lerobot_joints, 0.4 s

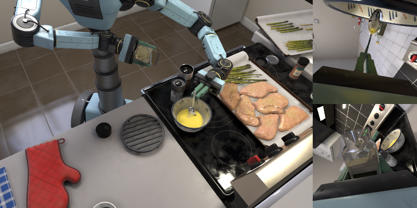R joints 82 -12 -111 106 -31 -44 -21, 235 319 196, 17 99 0, 70 -12 -71, 63. L joints 143 133 -138 97 -28 48 -96, 369 528 169, 89 -45 8, 45 89 5, 8. Torso joints 360. Camera 989 489 890, -60 -10 -79, -23 97 4
{"right_j1.pos": 81.6, "right_j2.pos": -12.5, "right_j3.pos": -111.5, "right_j4.pos": 105.8, "right_j5.pos": -31.1, "right_j6.pos": -44.2, "right_j7.pos": -21.4, "right_grip.pos": 58, "left_j1.pos": 143.4, "left_j2.pos": 132.7, "left_j3.pos": -138.2, "left_j4.pos": 96.5, "left_j5.pos": -27.7, "left_j6.pos": 48.3, "left_j7.pos": -95.8, "left_grip.pos": 7, "t1.pos": 359.6}

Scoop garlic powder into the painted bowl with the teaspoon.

{"right_j1.pos": 84.8, "right_j2.pos": -12.6, "right_j3.pos": -114.9, "right_j4.pos": 104.9, "right_j5.pos": -34.6, "right_j6.pos": -45.1, "right_j7.pos": -23.9, "right_grip.pos": 48, "left_j1.pos": 132.8, "left_j2.pos": 123.2, "left_j3.pos": -133.8, "left_j4.pos": 100.3, "left_j5.pos": -31.0, "left_j6.pos": 40.6, "left_j7.pos": -84.2, "left_grip.pos": 5, "t1.pos": 360.7}
